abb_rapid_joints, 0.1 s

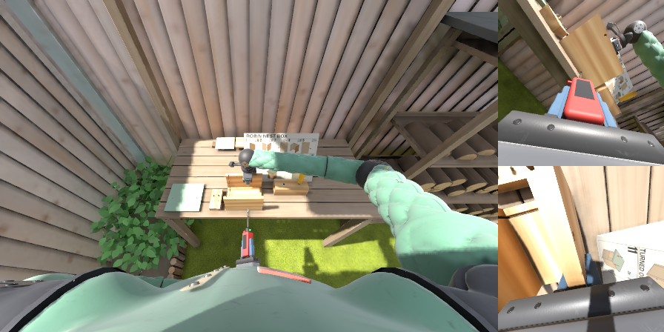R joints 53 27 -87 99 54 -81 -17, 652 8 839, 3 0 -100, 100 1 3, 16. L joints 8 29 -94 102 -83 -92 -27, 339 7 769, 100 0 0, 1 -70 71, 42. Torso joints 892. Base. Head 0 52. Camera 135 0 1644, 61 0 -79, 0 -100 0
T_ROB_R: MoveAbsJ [53.5,27.0,-87.3,98.7,53.8,-80.8,-16.6], vmax, fine, tool0;
T_ROB_R: g_MoveTo 16.0;
T_ROB_L: MoveAbsJ [7.9,28.9,-93.9,101.9,-83.4,-91.8,-27.4], vmax, fine, tool0;
T_ROB_L: g_MoveTo 41.9;
Set_torso [891.7];
Set_base [0.0,0.0,0.0];
Set_head [0.0,51.9];

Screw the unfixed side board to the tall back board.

T_ROB_R: MoveAbsJ [53.1,26.9,-87.3,98.6,54.9,-81.0,-16.6], vmax, fine, tool0;
T_ROB_R: g_MoveTo 0.0;
T_ROB_L: MoveAbsJ [8.4,28.9,-93.6,101.7,-83.5,-91.7,-27.6], vmax, fine, tool0;
T_ROB_L: g_MoveTo 32.0;
